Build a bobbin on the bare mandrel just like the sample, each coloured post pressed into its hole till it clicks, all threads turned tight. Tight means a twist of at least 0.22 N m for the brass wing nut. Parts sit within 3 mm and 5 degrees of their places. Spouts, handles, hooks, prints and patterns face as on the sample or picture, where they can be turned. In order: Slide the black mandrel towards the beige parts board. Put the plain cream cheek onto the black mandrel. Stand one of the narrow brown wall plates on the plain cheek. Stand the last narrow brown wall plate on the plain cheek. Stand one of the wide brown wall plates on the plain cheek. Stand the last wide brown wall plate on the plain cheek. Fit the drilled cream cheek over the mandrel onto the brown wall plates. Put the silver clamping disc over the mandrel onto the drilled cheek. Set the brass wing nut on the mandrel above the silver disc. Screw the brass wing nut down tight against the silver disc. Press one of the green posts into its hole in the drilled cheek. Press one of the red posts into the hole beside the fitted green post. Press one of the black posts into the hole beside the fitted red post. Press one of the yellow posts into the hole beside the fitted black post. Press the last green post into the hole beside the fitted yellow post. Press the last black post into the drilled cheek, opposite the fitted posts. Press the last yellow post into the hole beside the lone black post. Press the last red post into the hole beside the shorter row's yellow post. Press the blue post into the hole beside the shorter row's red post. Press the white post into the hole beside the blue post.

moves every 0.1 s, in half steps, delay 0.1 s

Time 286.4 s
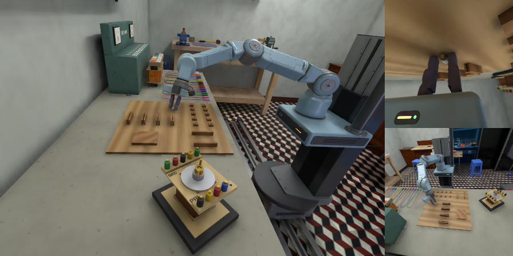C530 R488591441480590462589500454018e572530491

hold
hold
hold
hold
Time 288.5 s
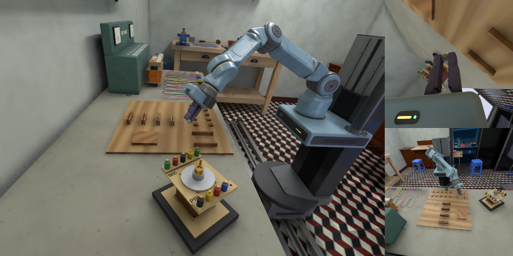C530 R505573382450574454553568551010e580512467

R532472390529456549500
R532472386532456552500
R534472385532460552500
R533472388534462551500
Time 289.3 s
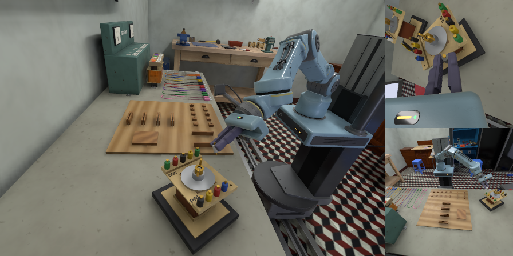C530 R520561332430551450462532587010e597514426

R524484416530478540500
R518492440521484528500
R509506467512490515500
R503520486505496507500
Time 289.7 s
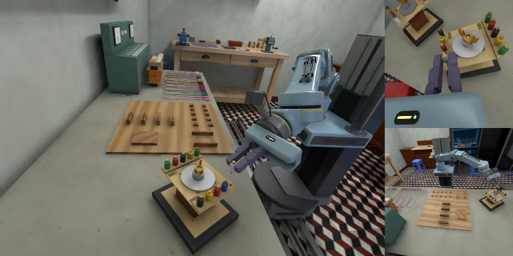C530 R525558315426543449444502583010e605525411

R499516498
R500508500500500500500
hold
hold
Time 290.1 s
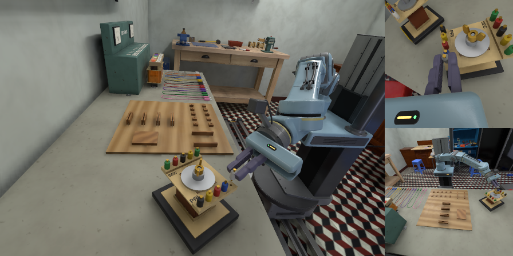C530 R525561314425542448443500582010e605528410

R501510502501500497500e497512499
R503520501
R501520502501500497500
R500512500
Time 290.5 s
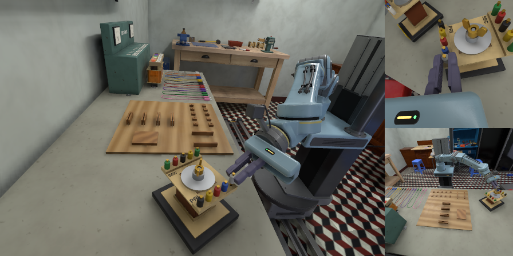C530 R525564315426543449443500582010e605530410

R500510500
hold
hold
hold
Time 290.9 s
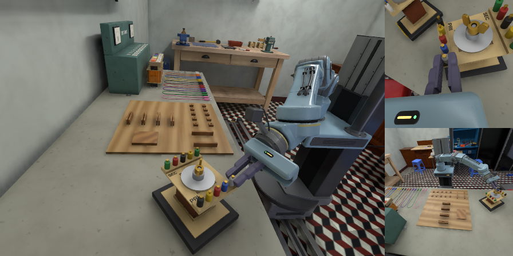C530 R525565315426544449443501582010e605531410

R500504500
R500508500
R500512500
R500516500
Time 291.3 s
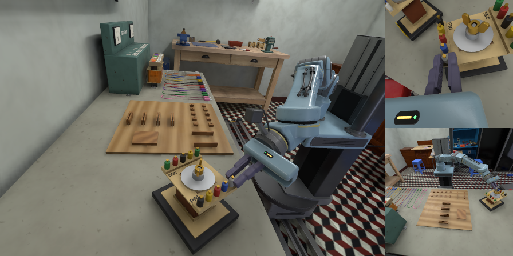C530 R525566315426543449443501582010e605531410

R500520500
R500526500
R500530500
R500534500
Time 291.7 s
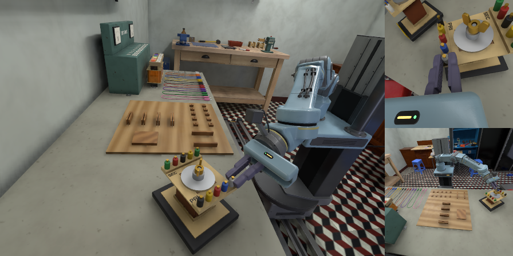C530 R525566315425542448443501582010e605531409

R500538500
R500542500505500496510
R500542500505500496506
R499496496500500500500
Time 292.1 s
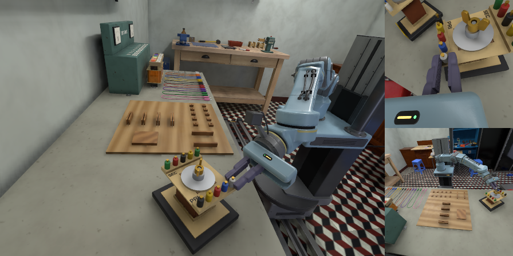C530 R525567315425541448443501582014e605531409

hold
hold
hold
hold
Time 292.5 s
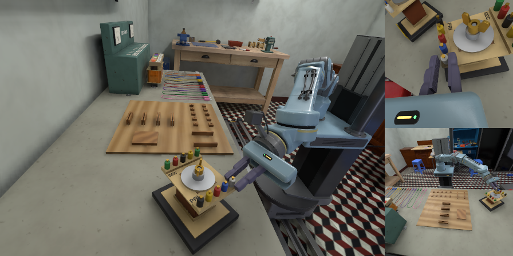C530 R525567314425541448443501582016e606531409

hold
R500478500
R501458504
R515450512
R527458520
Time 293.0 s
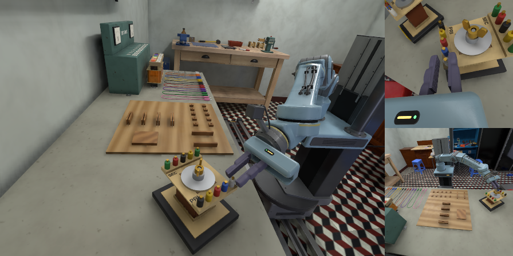C530 R525562315425541448443501582016e606529410

R543456531
R555452539500500500540
R552456536500500500540
R538472527499500498540e519444527
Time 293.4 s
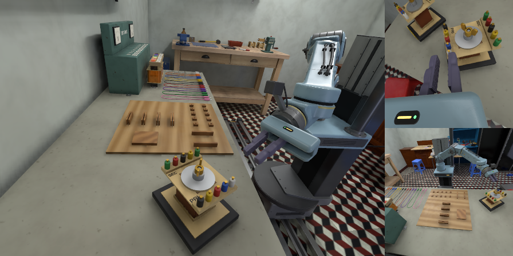C530 R534552321425541448443501582017e611509416

R519490512499502498540e506474515
R506496504500502500534
hold
hold
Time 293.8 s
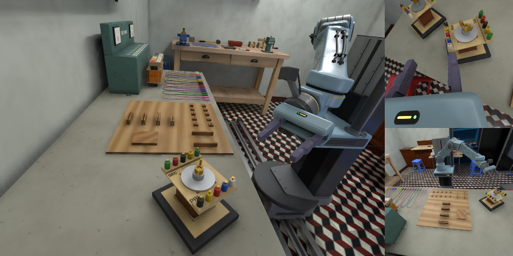C530 R539548324425541448443501582066e614501419

hold
hold
hold
hold
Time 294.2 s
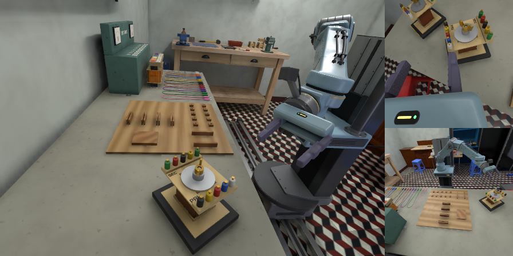C530 R539548324425541448444501583072e614501419

hold
hold
hold
hold
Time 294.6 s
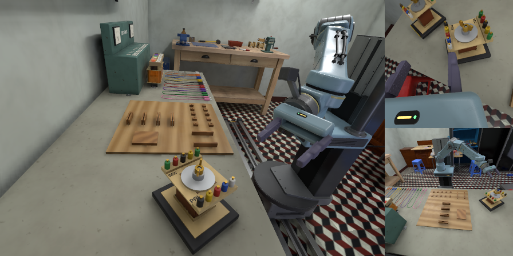C530 R539548324425541448444501583072e614501419

done
